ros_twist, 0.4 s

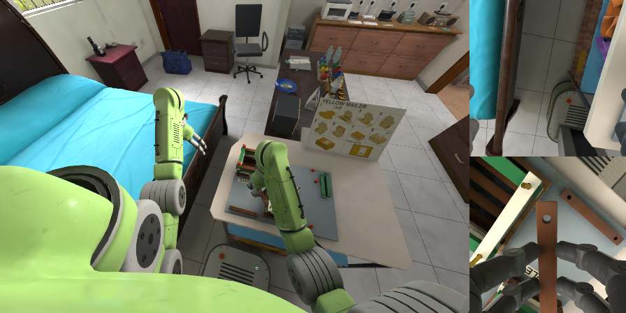R 393 -6 153, 0 1 -100, -65 76 0, 11, tips 18 -13 145, 18 14 146, -18 13 145, -18 -14 145. L 470 347 214, 0 0 -100, 18 -98 0, 126, tips 18 74 147, 18 -74 147, -18 -74 147, -18 74 147. Base. Camera 103 21 776, 56 16 -81, 27 -96 0

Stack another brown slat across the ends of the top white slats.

right_twist: {linear: {x: -0.022, y: -0.120, z: 0.039}, angular: {x: 0.00, y: 0.01, z: 0.72}}
right_gripper: {position: 0.000}
right_thumb: {thumb_x: 0.000, thumb_y: 0.000, thumb_z: 0.000}
right_index: {index_x: 0.000, index_y: 0.000, index_z: 0.000}
right_middle: {middle_x: 0.000, middle_y: 0.000, middle_z: 0.000}
right_ring: {ring_x: 0.000, ring_y: 0.000, ring_z: 0.000}
left_twist: {linear: {x: 0.000, y: -0.001, z: 0.000}, angular: {x: 0.00, y: 0.00, z: 0.00}}
left_gripper: {position: 0.126}
left_thumb: {thumb_x: 0.000, thumb_y: 0.000, thumb_z: 0.000}
left_index: {index_x: 0.000, index_y: 0.000, index_z: 0.000}
left_middle: {middle_x: 0.000, middle_y: 0.000, middle_z: 0.000}
left_ring: {ring_x: 0.000, ring_y: 0.000, ring_z: 0.000}
cmd_vel: {linear: {x: 0.000, y: 0.000}, angular: {z: 0.000}}
